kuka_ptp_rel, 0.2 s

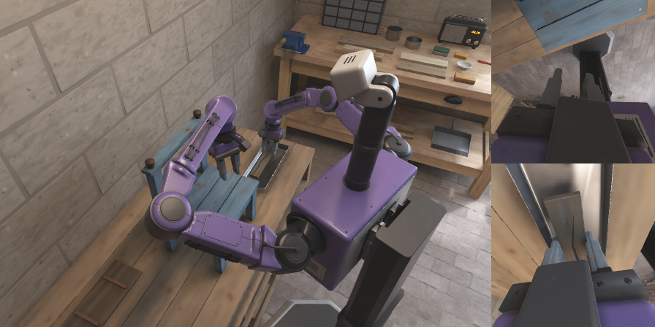R joints 103 19 16 55 2 -64 82, 610 -306 71, -6 15 -99, -94 -35 0, 39. L joints 123 44 83 111 -7 -129 103, 381 139 409, -17 4 -98, -20 -98 0, 36. Torso joints 780. Base. Camera -212 657 1196, 51 -51 -69, -70 -71 0

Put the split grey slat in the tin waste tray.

R: PTP_REL {A1 -4.05, A2 -0.23, A3 0.76, A4 -3.19, A5 0.75, A6 0.97, A7 -1.34}
R: GRIP(29.1)
